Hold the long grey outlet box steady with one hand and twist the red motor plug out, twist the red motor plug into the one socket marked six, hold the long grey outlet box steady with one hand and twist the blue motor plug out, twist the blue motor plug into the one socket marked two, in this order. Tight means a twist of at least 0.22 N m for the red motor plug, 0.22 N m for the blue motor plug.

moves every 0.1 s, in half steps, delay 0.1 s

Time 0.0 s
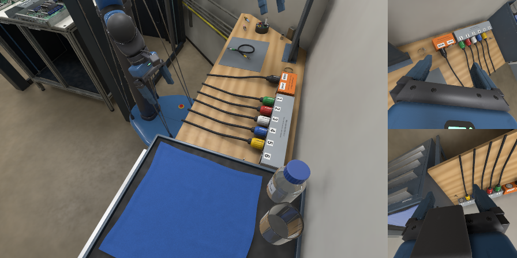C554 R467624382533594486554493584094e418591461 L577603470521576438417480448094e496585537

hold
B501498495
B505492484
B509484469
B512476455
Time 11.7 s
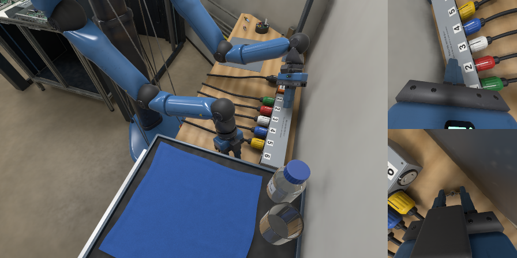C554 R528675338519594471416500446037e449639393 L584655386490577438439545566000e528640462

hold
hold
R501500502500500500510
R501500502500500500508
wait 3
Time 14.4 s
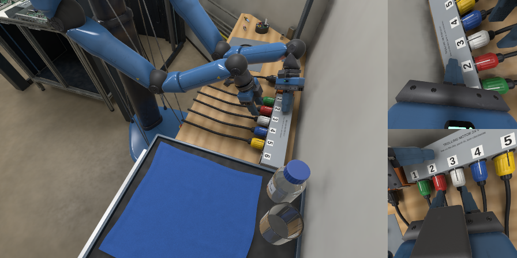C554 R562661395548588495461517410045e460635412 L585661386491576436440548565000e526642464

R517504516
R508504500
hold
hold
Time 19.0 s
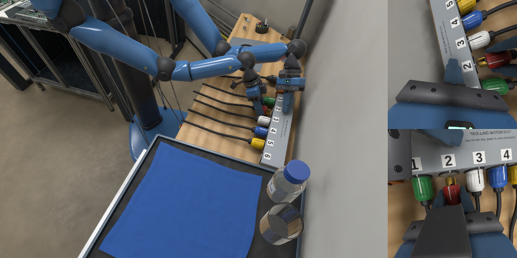C554 R565673398537586465463479409037e465631421 L585661386491576436440548564000e527642464

hold
hold
hold
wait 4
R504476499502500508500 L496514501
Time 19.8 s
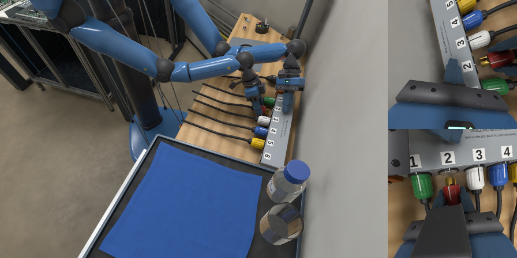C554 R565673398537586465463479409037e464631421 L585661386492576435441549564000e526642464

R501448497506502513500 L496486499
R496438487506502513500 L496462487
R485442471504500511500 L489448470
R471458448504500507500 L474464443
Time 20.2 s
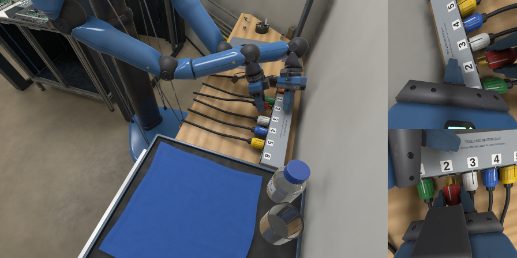C554 R564663396530590468464479409037e469626419 L585656384490577437439545565000e528639460

R465480427503502503500 L464488419498502501500
R464498411 L462500405
R464502404 L462502405
R461502403 L463500407497500499500
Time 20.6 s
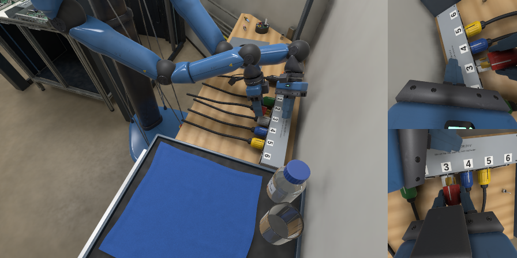C554 R557659379527591469464480409037e465629410 L577653366489577437440545566000e526635450

R460498406499500503500 L461498408
R460500406 L459498408497500499500
R463500407500500500500 L461498409497502499500
R468508418499500496500 L470502423
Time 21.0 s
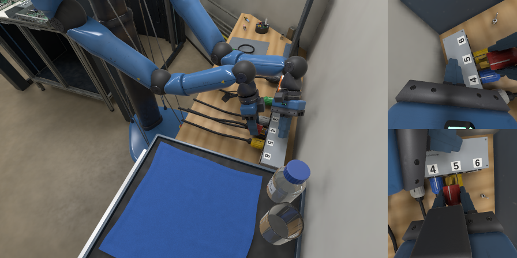C554 R548659357527591469465480409037e460631399 L568653345489576436440546565000e523627439

R473518433496500495500 L478508442
R482534455496500493500 L487520466
R490546476495500491500 L494532487
R497554490495500489500 L497540497498500501500
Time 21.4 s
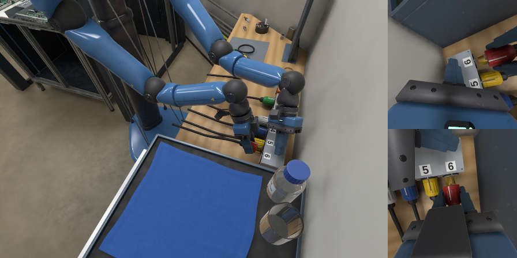C554 R543665344531589467464479409037e454636396 L564657334489576436441547566000e522622434

R501550497496500489500 L500540500
R504530499498500492500 L502540499
R508512498 L498546501
R509506495 L498550501
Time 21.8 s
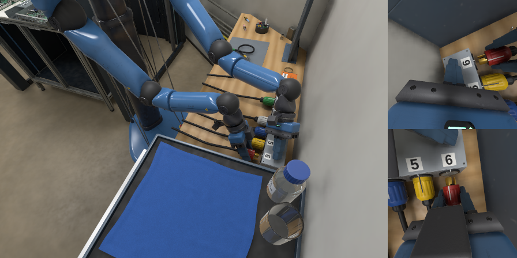C554 R543673344537586465462479410037e451639397 L564661333490574434441549564000e522622435

hold
hold
L498550501
hold
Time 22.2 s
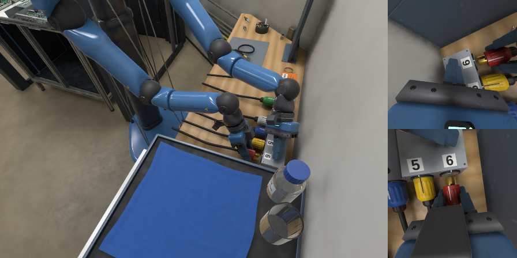C554 R543673344537586465462479410037e452639397 L564661333490573433441550564000e522623435

hold
R506508494
R506508492
R506508492
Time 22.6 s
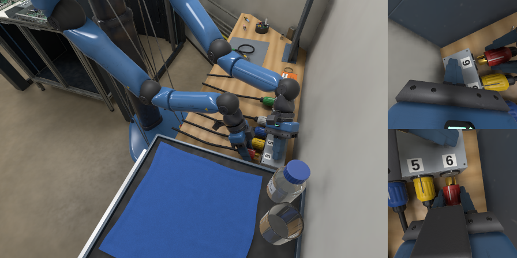C554 R543673343537586465462479410037e452639397 L564661333490573433441550564000e522623435

hold
hold
R508506491
R511508488501498502500
R513508490
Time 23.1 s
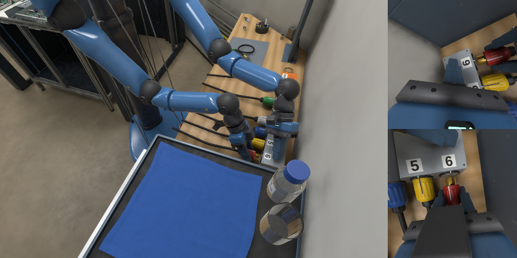C554 R544673343537586465463479410037e452638396 L564661333490573433441550564000e522623435

R514506491
R516506491
R517506488
R514506491
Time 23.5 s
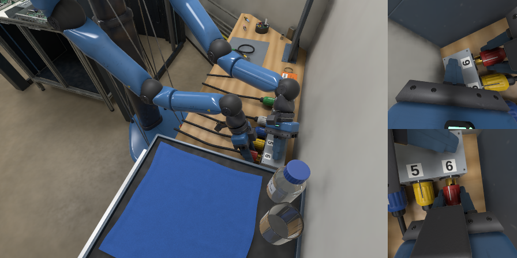C554 R546673342537586465463479409037e454635395 L564661333490573433441550564000e522623435

hold
hold
R505508494
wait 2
R512506492 L496550501
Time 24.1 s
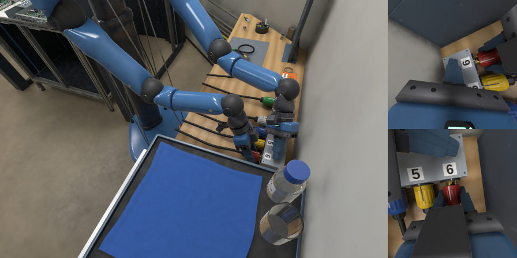C554 R547673341537586465463479409037e455635395 L564661333490573433441550564000e522623435

R517506488 L494550502
R521508487 L490550503
R525508486499500498500
R527508485 L489550504
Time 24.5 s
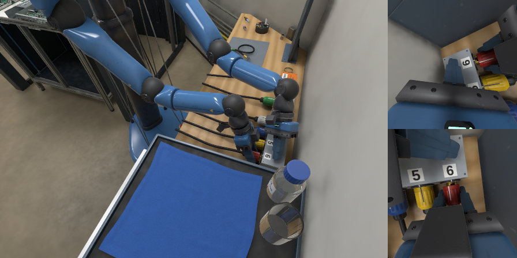C554 R548673341537586465463479409037e457633394 L564661333491573432442551563000e521624435

R519508488499500498500
R521508487
hold
hold
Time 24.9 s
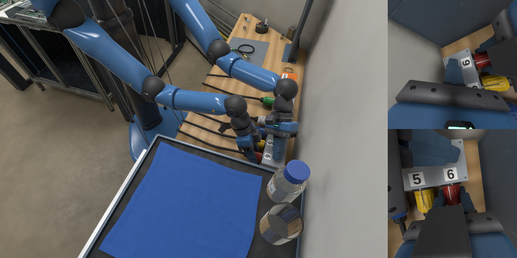C554 R549673340537586465464479409037e457632394 L564661333492573432442552563000e521624435

R519508488501502497500
R516508491513502494500 L489550504
R515506493524500490500 L490550503
R513506494530500489500
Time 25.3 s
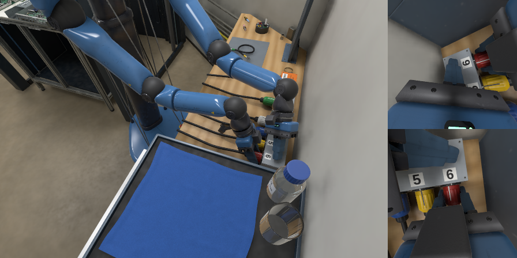C554 R549673341540588474463489408037e456631392 L564661333492573432442552563000e521624435

R511506496530500489500 L492550502
R511506496530500489500
R511506496530500489500 L494550502
R510506497526500490500
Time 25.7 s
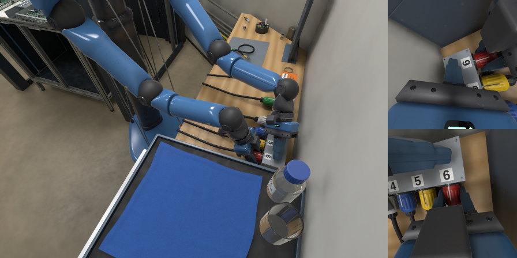C554 R549673341548588493463513408037e455630386 L564661333491573432441551563000e521624435

R508506498520500492500 L496550501
R503506497
R501506497
R500508500
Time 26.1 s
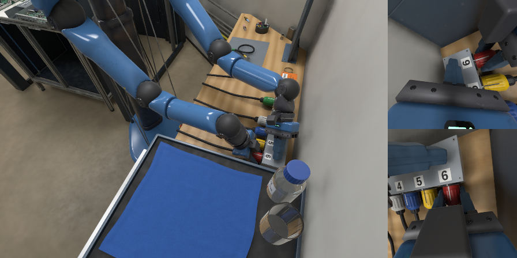C554 R550673341550586499464520409037e454629385 L564661333490573433441550563000e522623435

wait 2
R503508497506500498500
R505508496506500498510
R505508496506500498508
hold
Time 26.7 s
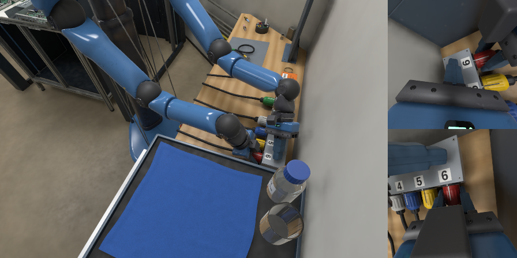C554 R550673341551586499464520409037e454629385 L564661333490573433441550563000e522623435

hold
R501504496
R492488494
R483470493 L496546501
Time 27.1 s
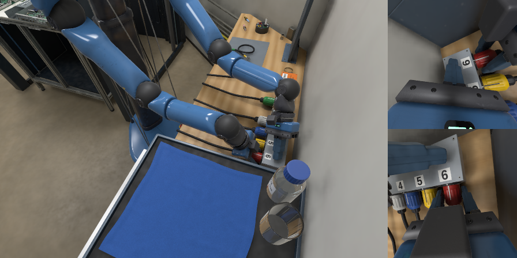C554 R549672342551586501464522409045e453630385 L564661333490573433441550563000e522623435

R477460494503500501500 L496522501
R479460500 L499492503
R489466520501500502500 L502466512
R500468542498500501500 L511444528
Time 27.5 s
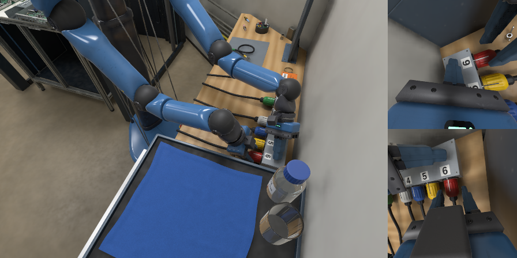C554 R544664341551586502464523410045e451634385 L564660333489575435441547565000e522623435

R513482563496500501500 L522460562502498499500
R526498571494500502500 L534486588
R533506573 L537502591503498501500
R535510571497500503500 L536508581
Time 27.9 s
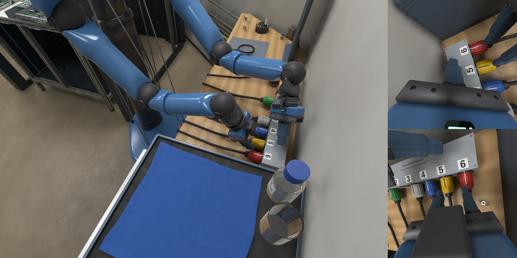C554 R548660356550586499464520409045e453636393 L570653348490576436440547565000e524631444

R530508562 L524520555
R522504552498498501500 L511530530
R511502530498498501500 L502536512500498500500
L499542504
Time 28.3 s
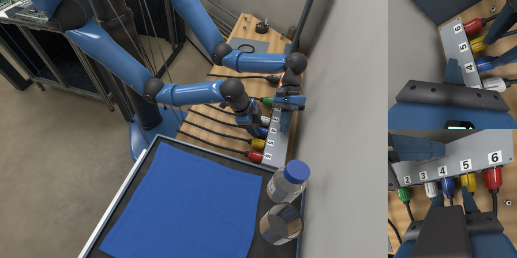C554 R554662368549587498464518408045e455636399 L575658359490576436439546565000e524635449

L500542500
L499538498
L500542500
L500542500505500503500
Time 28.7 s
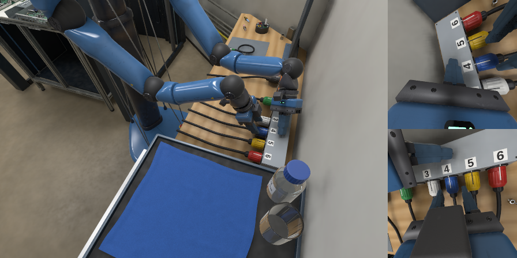C554 R553661369549587497464517408045e455636399 L574661359492575434440549563000e523636450

hold
hold
hold
hold
R506504498
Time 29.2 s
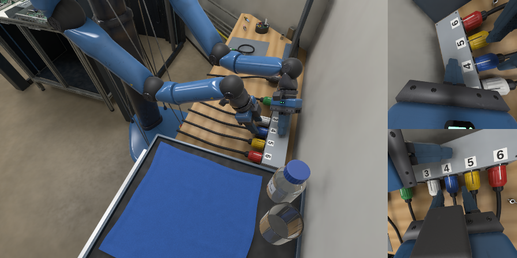C554 R553661369549587497464517408045e455636399 L574661359492575434440549563000e523636450

hold
hold
hold
R515524495
R526542496
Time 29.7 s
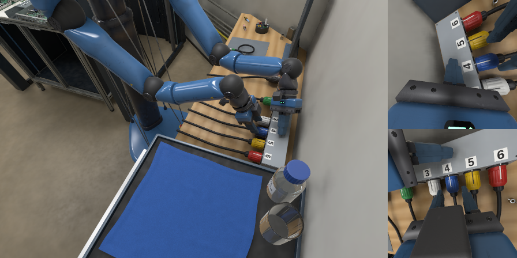C554 R554661369549587497464517408045e456636399 L574661359492575434440549563000e523636450

R530546495
R525540494
R524536495
R522534495
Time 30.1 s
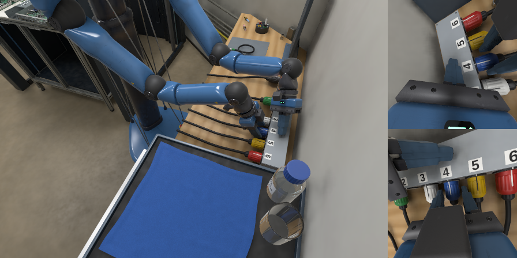C554 R559670369549587497464517408045e458633399 L574661359492575434440549563000e523636450

R514522498
hold
hold
R505506494500502500460
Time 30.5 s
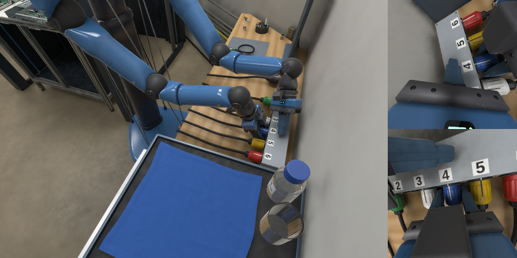C554 R560673369549587497464517408045e458633399 L574661359492575434440549563000e523636450

R505506494500502500460
R505506496500500500460
hold
hold
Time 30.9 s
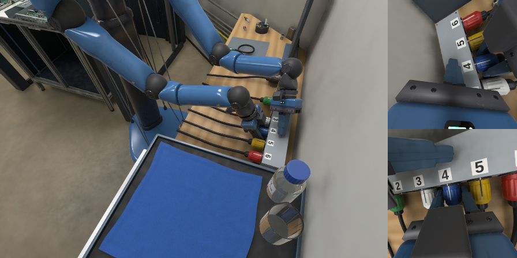C554 R560673369550587497464517408038e458633399 L574661359492575434440549563000e523636450

R507506496503500501490
R507506496501500502490
R507506496501500502490
hold
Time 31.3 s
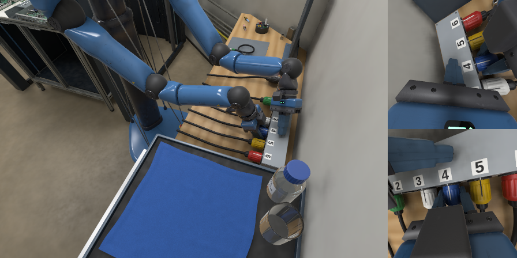C554 R560673369549587497464517408037e458633399 L574661359492575434440549563000e523636450

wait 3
R505506494487500506500 L499546498
R505506494473500513500 L499550498
R505506494467500515500
R506506494467500515500
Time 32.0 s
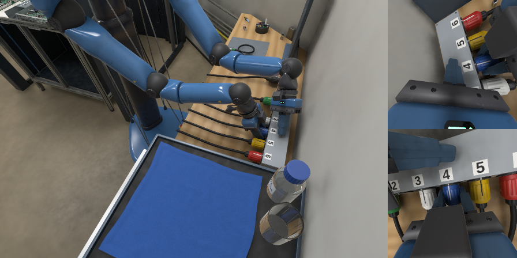C554 R560673368543588482463499407037e460632403 L574661359492574434440549563000e523636450

R506504494467500515500
R505504494469500514500
R503504495480500508500 L503550497
R499506498 L505550496
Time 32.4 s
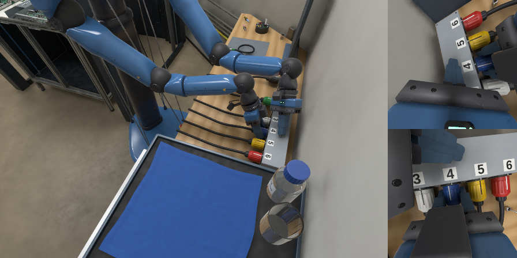C554 R560673368536586463464476410037e462632408 L574661359491574434440549563000e523636450

R494506502503500501500 L507550496
R490506503 L509550495
R485506505504500501500
R485506505506500500500 L507550496
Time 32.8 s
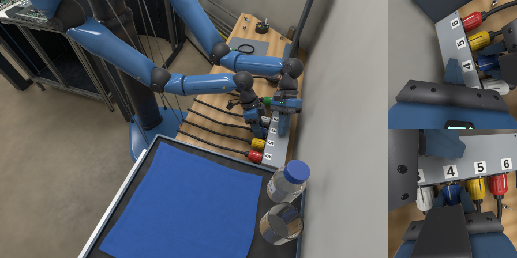C554 R558673369536586464464477410037e460635408 L575661359491575434439548563000e524635450

R490506503 L497550499
R492508500 L494550500
R496508499
hold
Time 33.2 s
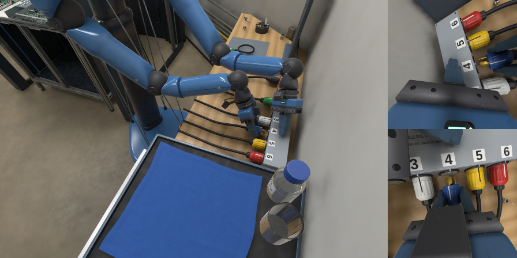C554 R554673370537586466464479409037e457638409 L575661358492574434440550563000e523636450

hold
hold
R505476496502500506500 L496520501
R504448501504498511500 L497490503
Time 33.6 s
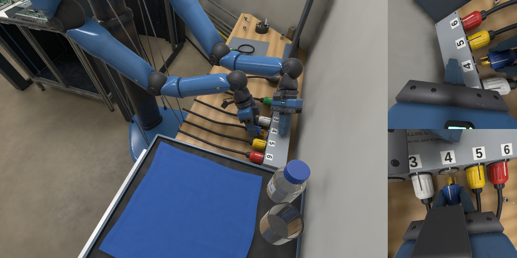C554 R554669370534588466465479409037e458637409 L575661359491576435439548564000e523636450

R507438517507498515500 L504464513
R509442537507498515500 L513446529
R521460567 L522462564502500499500
R532484589 L532486590503498501500
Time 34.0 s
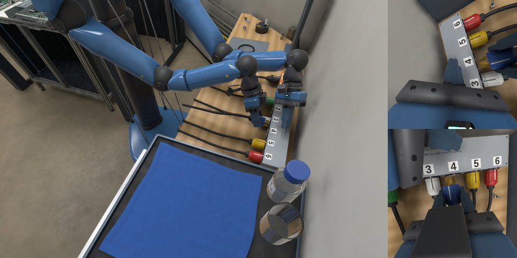C554 R558659381528591470467479408037e465628411 L579653369491577437439546564000e526636452

R535502592 L538500595
R532514582499500498500 L536506587
R522534556498500492500 L523516562502500499500
R512550532496500489500 L512528532
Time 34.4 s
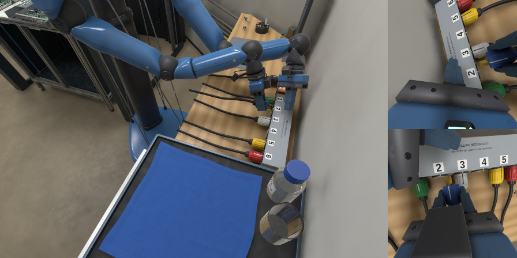C554 R564663396530590468467479408037e468626419 L585655385491577437438545564000e528640461

R504556513496500487500 L504538511
R503554501496500487500 L501542502
R507534496 L500542500
R511512495499498496500 L500540500
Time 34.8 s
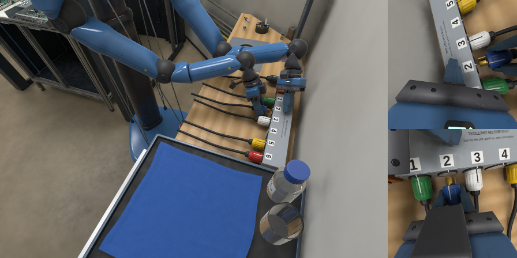C554 R565673397538586466465479409037e464631421 L586661386492577436439547564000e527641463

R511502495 L500542500
hold
hold
hold
